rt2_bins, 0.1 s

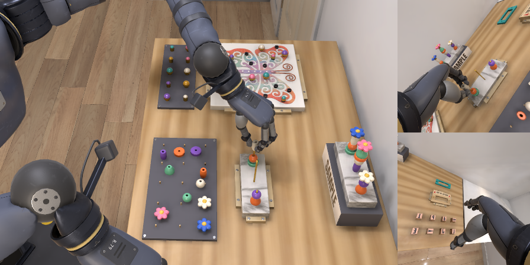R 588 -185 243, 0 0 -100, 100 0 0, 96, tips 15 -12 123, 21 106 124, 4 106 125, -13 107 122, -28 104 102. L 602 283 84, 8 0 -100, -100 3 -8, 7, tips 15 -37 124, 24 -59 125, 6 -59 125, -11 -43 56, -22 -42 51. Camera 782 -426 890, -28 62 -73, 91 41 0

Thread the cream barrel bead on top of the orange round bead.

0 128 128 128 128 128 128 0 128 128 128 128 128 128 128 128 128 128 128 128 128 128 128 127 128 124 128 128 128 255 128 128 128 128 128 128 128 128 128 128 128 128 128 128 128
